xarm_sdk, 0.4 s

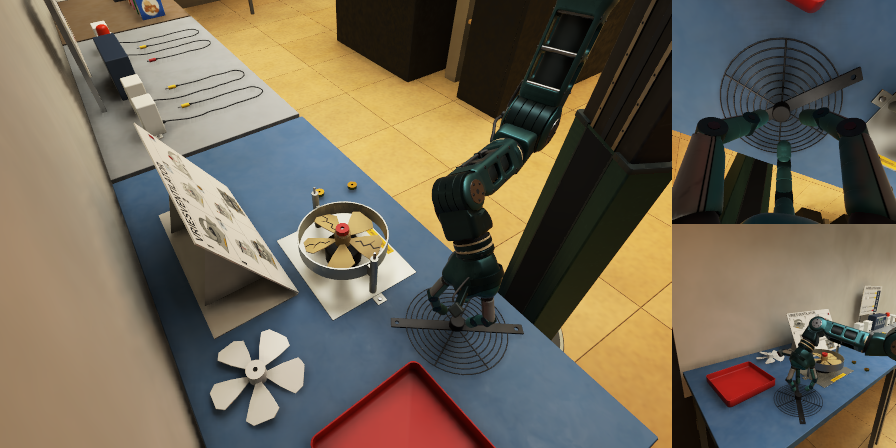R 317 331 62, 1 1 -100, 44 -90 0, 43, tips 0 -30 152, 26 15 152, -25 15 153. Base. Camera 546 717 717, -1 -69 -72, -100 5 -4
arm.set_servo_cartesian([316.9, 330.8, 61.9, -179.7, -0.8, 26.3])
arm.set_gripper_position(245)
arm.move_thumb(0.0, -29.9, 152.3)
arm.move_index(25.6, 14.8, 152.4)
arm.move_middle(-25.5, 14.7, 152.7)
base.move(0.0, 0.0, 0.0)

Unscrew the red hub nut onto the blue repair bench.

arm.set_servo_cartesian([346.9, 293.1, 95.6, -175.4, -6.5, 12.9])
arm.set_gripper_position(246)
arm.move_thumb(0.0, -30.0, 152.3)
arm.move_index(25.5, 15.2, 152.4)
arm.move_middle(-25.4, 15.1, 152.6)
base.move(0.1, 0.0, 0.0)
